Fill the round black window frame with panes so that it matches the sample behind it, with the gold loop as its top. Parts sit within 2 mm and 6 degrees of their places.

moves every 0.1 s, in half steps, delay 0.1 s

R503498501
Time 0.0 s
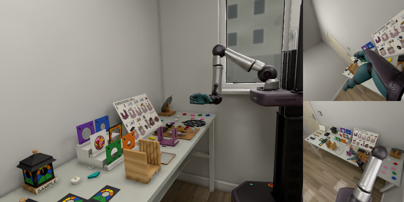C510 R573553545476499403406476523096t515488623i521606624m504606625r487607622l472604602e624479607

R507500515506500499500
R515500536518500496500
R522502559532500494500
R530502575542500495500
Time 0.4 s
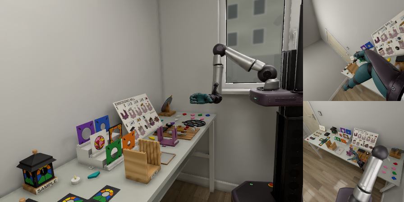C510 R574554548476504403405476522096t515488623i521606624m504606625r487607622l472604602e625478607

R533504583548500494500
R533504588551500495500
R534504589551500495500
R534504589551500495500
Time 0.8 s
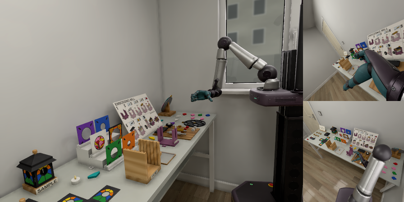C510 R578555560477528407405474516096t515488623i521606624m504606625r487607622l472604602e633467606

R536504588552500496500
R535506587553500498500
R535506587553502498500
R535506587551502499500
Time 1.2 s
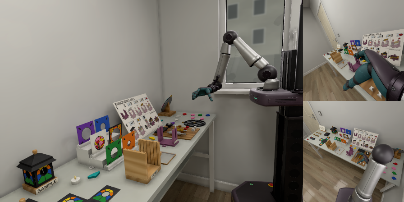C510 R583557574477553418404473509096t515488623i521606624m504606625r487607622l472604602e641458602

R535506587551502499500
R535506587552502501500
R535508584553502502500
R535508584553502502500
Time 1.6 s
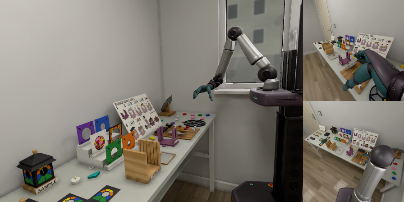C510 R588559588477573436404471502096t515488623i521606624m504606625r487607622l472604602e648452599

R535508584551502504500
R535508584551502504500
R535508584553502505500
R535510584551502506500
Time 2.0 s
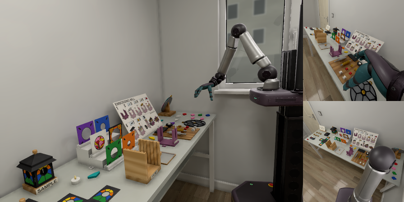C510 R593561602474587458405470495096t515488623i521606624m504606625r487607622l472604602e653448596

R535510584552504508500
R537512583552504508500
R537512583552504508500
R537512583550504509500
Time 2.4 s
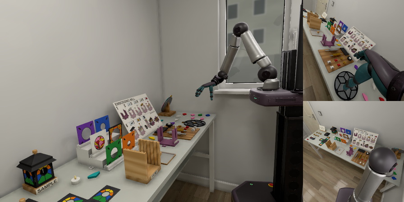C510 R598563616470594483406468488096t515488623i521606624m504606625r487607622l472604602e656446595

R537512583551504511500
R537514583550504512500
R537514583551504513500
R537516583551504513500
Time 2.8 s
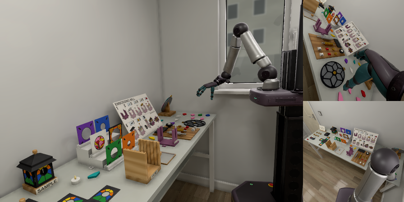C510 R603565630465593509407467482096t515488623i521606624m504606625r487607622l472604602e657447597

R537516583551504513500
R538516585552506515500
R534518578547506516500
R531520570544506515500
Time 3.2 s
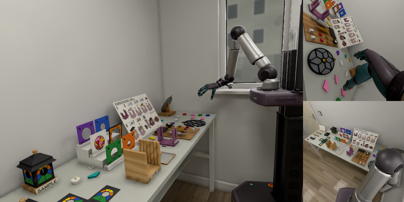C510 R608568643458585533410465475096t515488623i521606624m504606625r487607622l472604602e655450603

R524516551535504511500
hold
hold
hold
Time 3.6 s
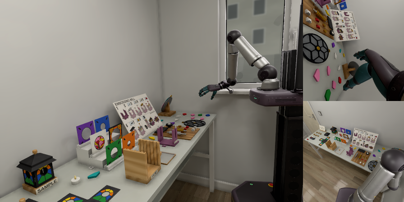C510 R611570652455575548411465471096t515488623i521606624m504606625r487607622l472604602e652456610

hold
R502500499
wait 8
B501500500
B507500500
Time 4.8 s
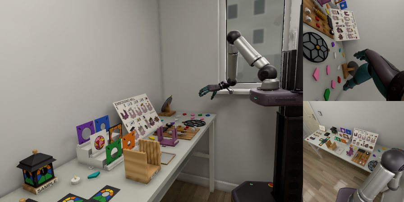C510 R612570652455574549411465471096t515488623i521606624m504606625r487607622l472604602e652456611

R501498497 B518500500
B532500500
B544499500
B553499500
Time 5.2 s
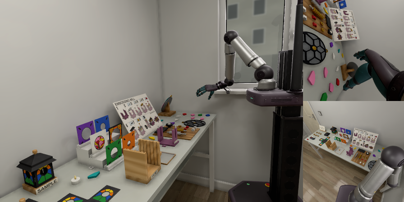C510 R604569653454574549411465471096t515488623i521606624m504606625r487607622l472604602e645456612

B560499500
B565499500
B566499500
B565499501
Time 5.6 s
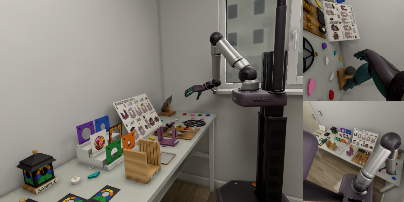C510 R582570658454574549411465471096t515488623i521606624m504606625r487607622l472604602e622456617

B561499501
B555499500
B547500500
B536500500
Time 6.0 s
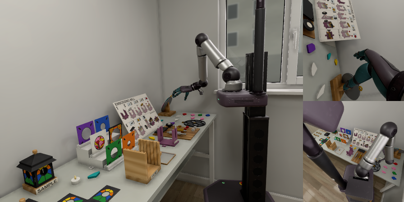C510 R554570664455575549411465470096t515488623i521606624m504606625r487607622l472604602e597456622

B524500500
B511500500
hold
hold
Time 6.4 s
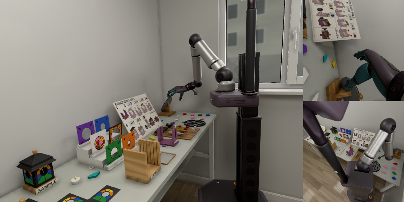C510 R545570665455575549411465470096t515488623i521606624m504606625r487607622l472604602e586456624

hold
hold
hold
hold
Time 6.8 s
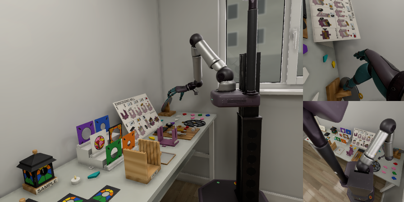C510 R546570665454574549411465470096t515488623i521606624m504606625r487607622l472604602e586456624

hold
R502480499500490496500
R500460500498478489500
R501442502498466485500
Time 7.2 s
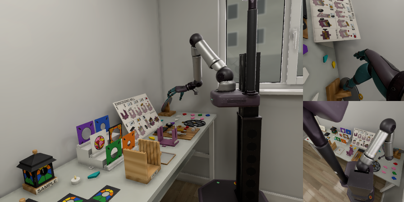C510 R546569665454575548411466469096t515488623i521606624m504606625r487607622l472604602e586456624

R502436503499460479500
R503434505500456477500
R503434505500454474500
R502434503501454476500
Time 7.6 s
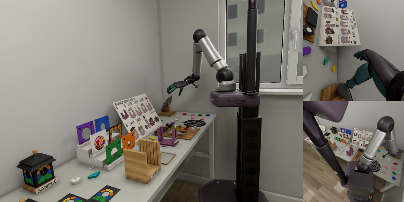C510 R545560665453580537417474451096t515488623i521606624m504606625r487607622l472604602e591450617

R502434503503454475500
R500434504505454474500
R500434504505454474500
R498434504508454474500
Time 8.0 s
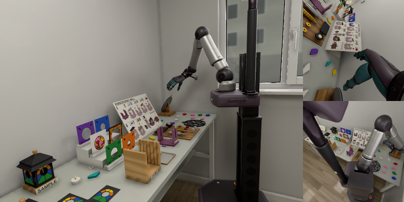C510 R545550665456585528429486431096t515488623i521606624m504606625r487607622l472604602e594446612

R497434502509454476500
R497434502510454478500
R495434503511454477500
R493436504512454478500
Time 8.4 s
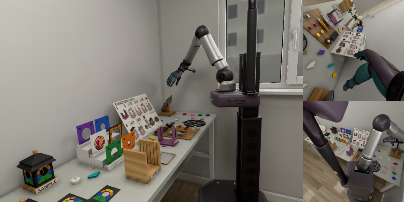C510 R545540665461590522447497415096t515488623i521606624m504606625r487607622l472604602e594445609

R490436504514454477500
R488438503515454479500
R482440504518454480500
R470454509519454481500
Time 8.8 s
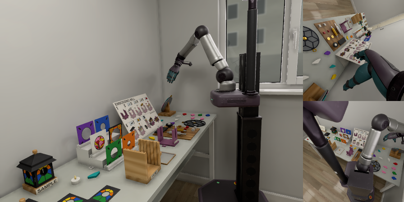C510 R543531666467592520469509405096t515488623i521606624m504606625r487607622l472604602e592445607

R459470513520454483500
R449484517520454483500
R444492520521456485500
R443496521524456485500
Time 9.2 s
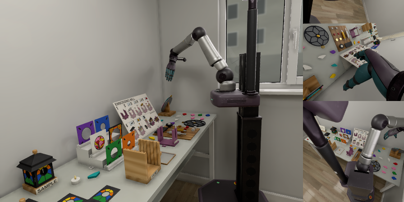C510 R537526668471593522494521402096t515488623i521606624m504606625r487607622l472604602e588448608

R443498521526456489500
R443500518527454490500
R443500518526454493500
R443500518527454495500
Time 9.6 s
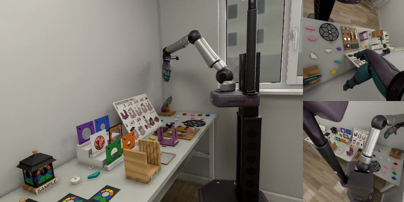C510 R528526672471592527519533407096t515488623i521606624m504606625r487607622l472604602e580452610

R444500520526456496500e453530492
R444502520527460498500e448532485
R449506520522464498500e447534483
R462504514516474499500e461526486
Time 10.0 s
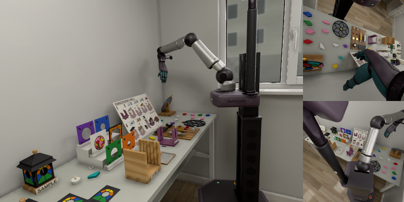C510 R519526675466589532540544420096t515488623i521606624m504606625r487607622l472604602e574456609

Re479516492
hold
R500498500503498501500
hold
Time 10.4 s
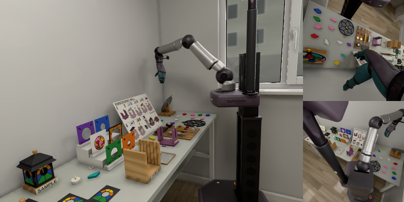C510 R515526677463587533547548426096t515488623i521606624m504606625r487607622l472604602e569460608

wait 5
R503500498
R504500500
hold
R504498500
hold
